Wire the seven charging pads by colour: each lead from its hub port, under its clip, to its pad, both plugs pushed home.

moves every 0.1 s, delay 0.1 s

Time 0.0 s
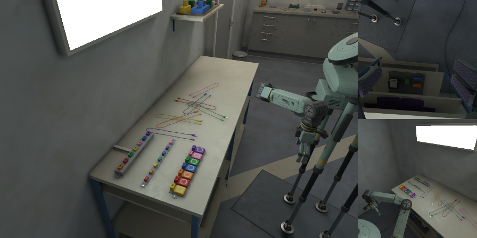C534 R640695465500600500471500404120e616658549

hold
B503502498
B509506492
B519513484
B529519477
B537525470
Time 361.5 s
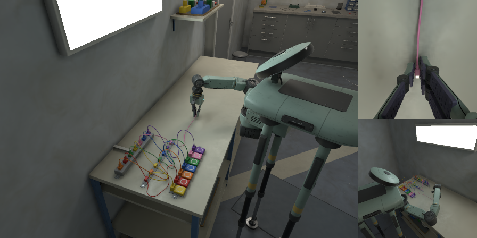C534 R526724597500600500408500540010e615678604

R497460480498501504500
R496457470498502506500
R495456463498502507500
R493457460497502508500
R491458456496502508500
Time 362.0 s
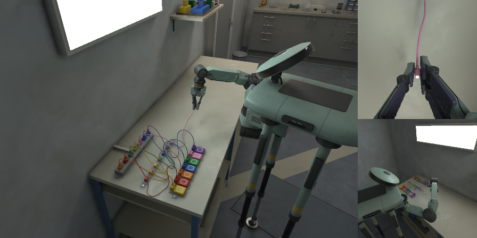C534 R524702584491600498409493542010e614669601

R490461452495503507500
R487466449495503505500
R485472446494502504500
R482478443494502503500e467487498
R481483442493502502500e457493500
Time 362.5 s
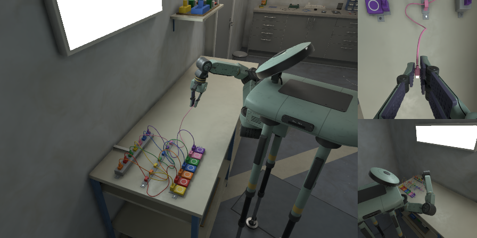C534 R518683559479597491413486547010e607657598

R480489443493501500500e449499501
R479492442493501500500e440504499
R478493442493502500500e439504494
R478494442493503499500e439503489
R480501443494508497500e440503484
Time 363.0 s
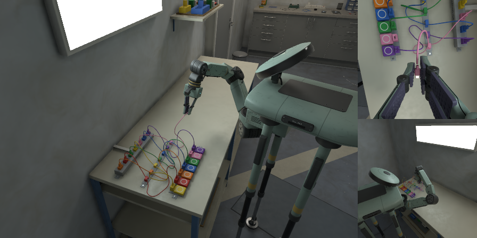C534 R508676527478596481414491551010e579656597

R482509447494514494500e443505480
R488518462497520491500e456506482
R494526477499525489500e470504486
R499530491502528489500e482504492
R503532499503529490500e488505495
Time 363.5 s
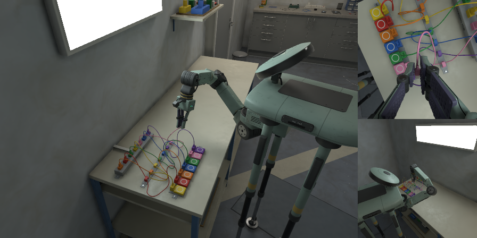C534 R500682504485597480432505574010e553657587

R504532503505528491500e494501497
R505531505505528492500e492505497
R505531505506529495500e495502498
R504533505506529498500e497502499
R505531505505527503500e498505501
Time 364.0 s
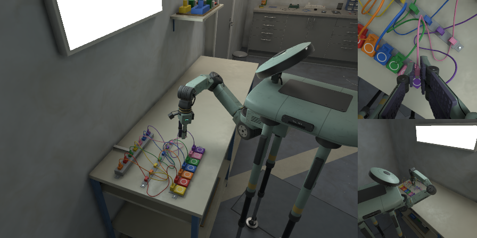C534 R502700505494600494480504598010e548659585

R505530504505525507500e497511504
R504528504504523511500e498511504
R503526503503521513500e502504503
R503522502502518513500e500505503
R503516502501513511500e496511503
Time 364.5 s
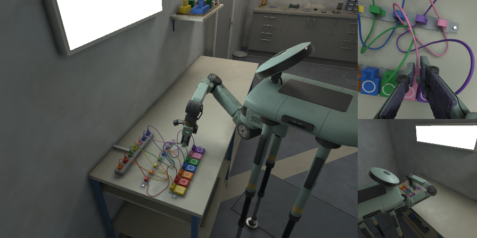C534 R504716507480598508526497597010e548663587

R501509501500507506500e497509503
R500504500e499503501
Re499501500
hold
hold
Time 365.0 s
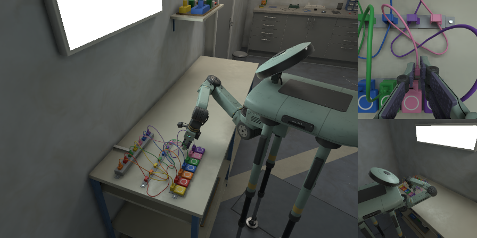C534 R505720507471595512538500593010e546666587

hold
R503505499
R506509498
R507508497
R505503497
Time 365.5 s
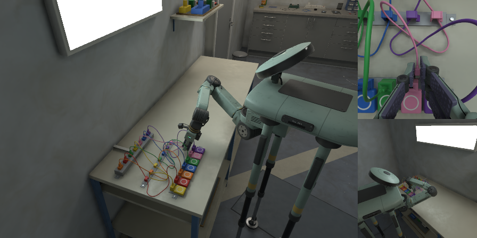C534 R506722507471595512537500593010e546666587

R504498498500500499500
R503494499499500497500
R503493499498500495500
R504492498497500492500
R504493498496500491500
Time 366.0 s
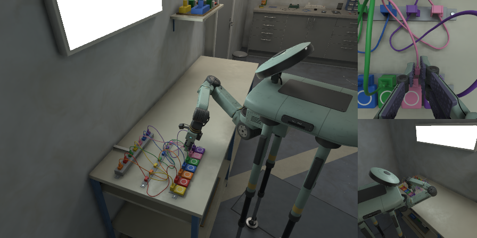C534 R507721506475596511538500593011e546666587

R504496498496500491507
R504500498496500491500
R504502498496500491500
R504502499497500492500
R503501499497500493500
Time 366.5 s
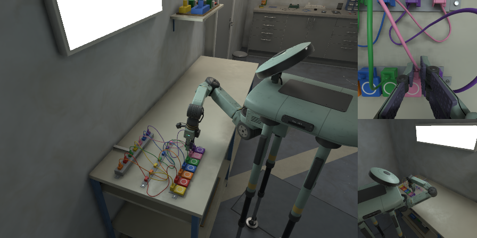C534 R509720505490599504538500593011e545669588

R503501499498500494500
R503501499498500495500
hold
R502500499499500498500
hold
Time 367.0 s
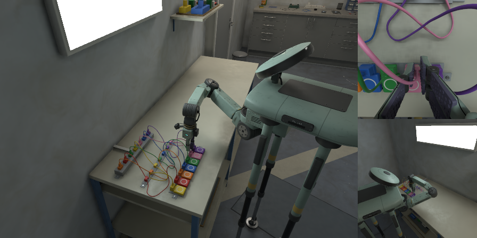C534 R510720505498600501538500593011e544672588

hold
R500498500500500499490
R498495501499500499500
R497491500496500499500
R499489498493500499500
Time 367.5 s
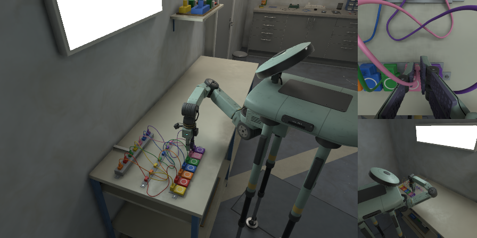C534 R510719505500600500538500592010e544672588

R502491495489500498500
R505495494486500498500
R506501494487500498500
R506505496490500498500
R503506497
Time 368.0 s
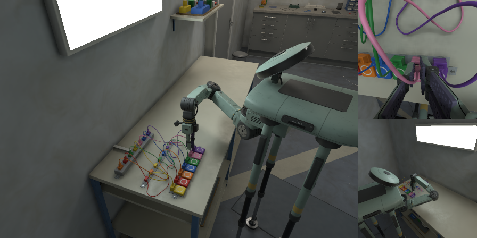C534 R511716503503598480538517591010e548680593

R501505499498500499500
R500503500
Re499504500
hold
hold
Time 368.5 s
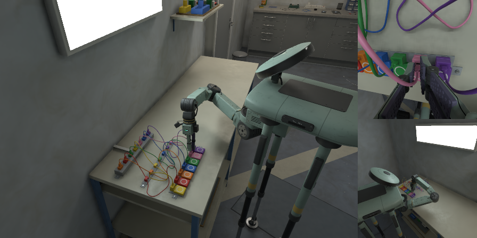C534 R512718502505597475539521590010e549684595

R499501501
R498501502
R497501502
R497501502501500501500
R499501502502500503500
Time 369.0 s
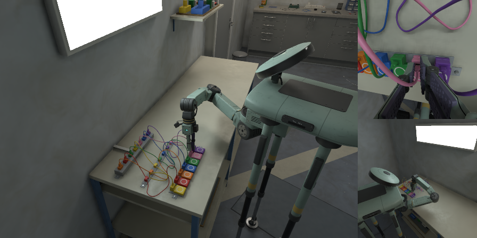C534 R511718503505597475539521590010e549684595

R501501503505501505500
R502500502510501505500
R502500500515500504500
R501501498516500501500
R500502498514500499500
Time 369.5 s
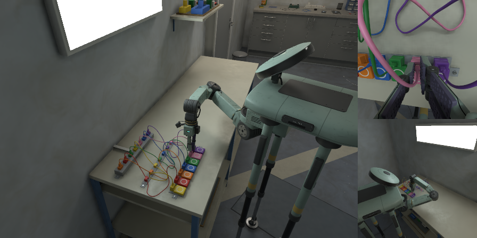C534 R512718502499599487538513592010e547677592

R500504499509500499500
R500505500
hold
hold
R500504501501500499500
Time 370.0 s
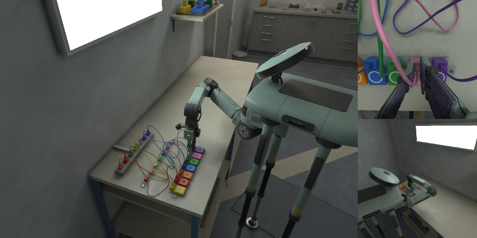C534 R512718501499600500538501593010e542670586

hold
hold
R500506501
R500509500
R501510500
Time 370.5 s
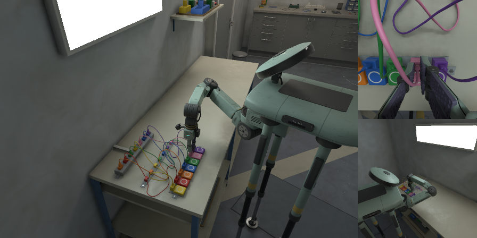C534 R512718501500600500538500593010e542670586

R501511500
hold
hold
R501504501
R501499500
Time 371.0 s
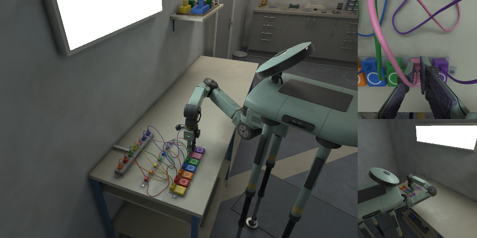C534 R512719501499600500538500593010e542670586

R501498500
hold
hold
R500500500
hold
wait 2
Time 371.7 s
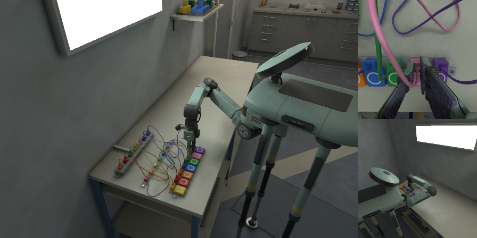C534 R512719501500600500538500593010e542669586

R501500500500500500513
hold
R500500500
hold
hold
hold
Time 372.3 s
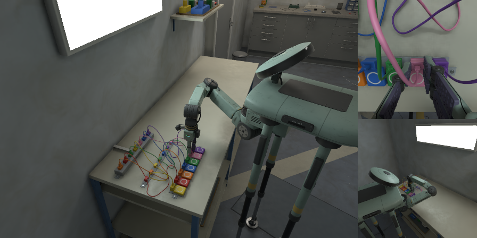C534 R512719501500600500538500593023e542669586

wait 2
R501487500
R501473501
R501461500
R500454500
R500452500e502481491
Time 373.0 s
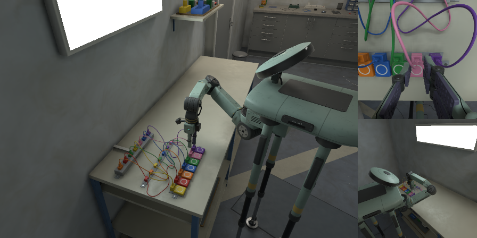C534 R512707501499600500538500593023e543665585

R499450500501500501540e502480490
R495454502503500506540e506477490
R490459504505500512540e509475491
R487466505506500516540e512477493
R486472506507500517540e511481494
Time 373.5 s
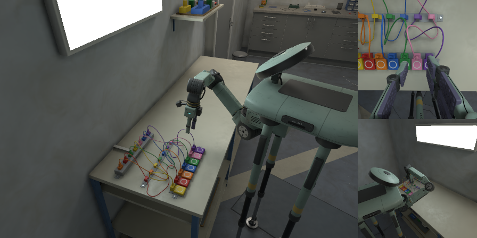C534 R509682502488599505538500593040e546653580

R487479505506500515540
R490485504505500512500
R495492502
R499497501501500502500
R500500500
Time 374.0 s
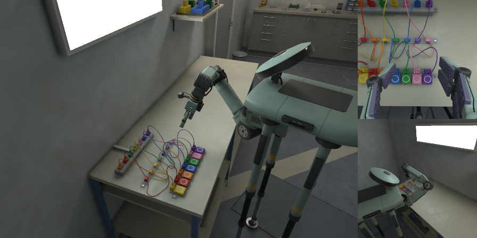C534 R505673504468594513538500593084e550646578

hold
hold
hold
hold
hold
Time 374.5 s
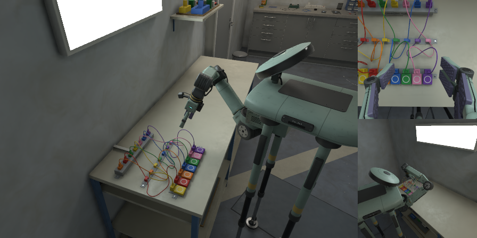C534 R505674504468594513538500593084e551646578

hold
hold
hold
hold
hold
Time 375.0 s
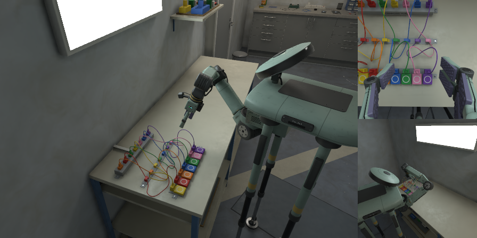C534 R505674504468594513538500593084e551646578

done
